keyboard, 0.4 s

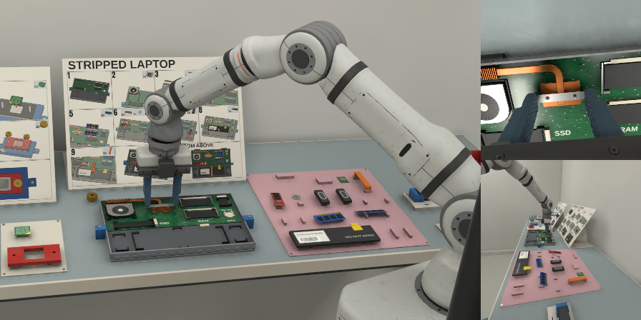R -98 884 1513, 0 100 0, 97 0 25, 50. Base. Camera 923, 4 46 89, 100 -8 0

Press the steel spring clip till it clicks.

> f5 x8
